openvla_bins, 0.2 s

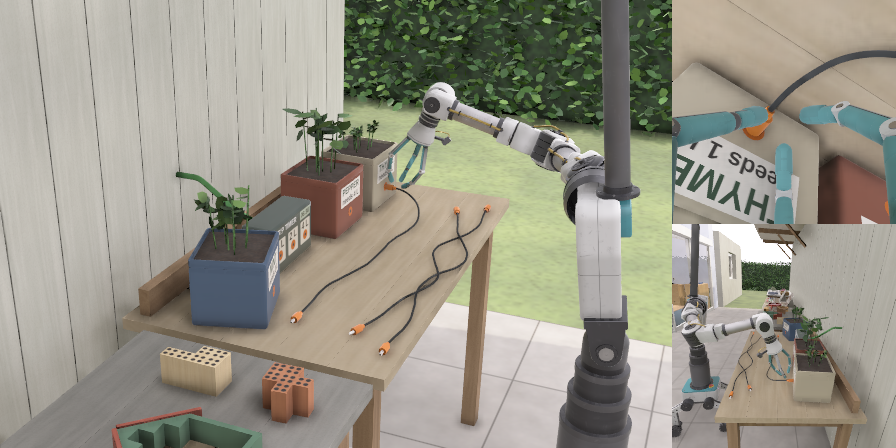R 193 -131 2776, -37 81 45, -35 32 -88, 32, tips 0 -22 199, 19 11 200, -19 11 200. Base. Camera 1871, 1 -92 -39

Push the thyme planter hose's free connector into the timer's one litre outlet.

119 134 96 130 113 122 46 128 128 128 128 128 128 128 128 128 128 128 128
